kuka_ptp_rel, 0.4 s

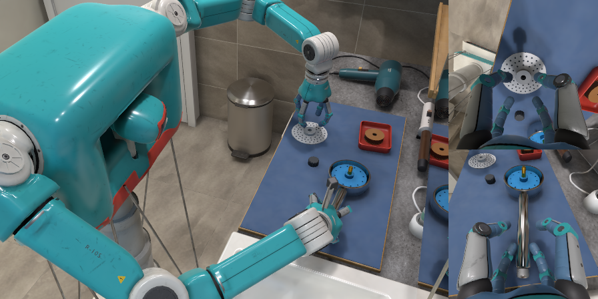R joints 52 12 -48 69 76 -53 95, 508 93 49, 9 77 -64, 64 -53 -55, 46, tips 0 -36 123, 35 0 123, 0 24 125, -24 0 125. L joints 34 77 -39 110 -101 86 105, 395 418 69, 1 1 -100, 38 92 1, 50, tips 0 32 123, 31 0 123, 0 -32 123, -32 0 123. Torso joints 489. Base. Camera 544 -600 832, -28 70 -66, 93 36 -2

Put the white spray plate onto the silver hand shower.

R: GRIP(31.1)
L: PTP_REL {A1 -2.04, A2 -2.45, A3 -1.96, A4 -2.26, A5 -3.54, A6 -2.92, A7 -0.83}
L: GRIP(51.9)
L: SET_thumb({thumb_x 0.0, thumb_y 1.1, thumb_z 0.0})
L: SET_middle({middle_x 0.0, middle_y -1.1, middle_z -0.1})
